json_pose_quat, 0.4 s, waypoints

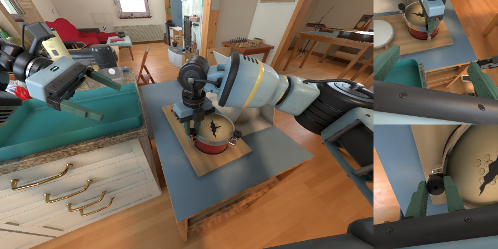R 537 -72 117, 0 0 -100, 33 -94 0, 27. L 527 157 274, -6 -83 -56, -99 13 -10, 110. Base. Head -7 44. Camera 221 -11 453, 72 -9 -69, -13 -99 0
{"right": {"position": [0.537, -0.072, 0.117], "rotation": [0.002, -0.986, -0.169, 0.001], "gripper": 0.027}, "left": {"position": [0.527, 0.157, 0.274], "rotation": [0.323, 0.565, -0.680, 0.339], "gripper": 0.110}, "base": [0.000, 0.000, 0.000], "head": [-0.131, 0.764]}

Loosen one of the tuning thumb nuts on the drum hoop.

{"right": {"position": [0.537, -0.073, 0.119], "rotation": [0.001, -0.802, -0.597, 0.002], "gripper": 0.000}, "left": {"position": [0.527, 0.156, 0.275]}}
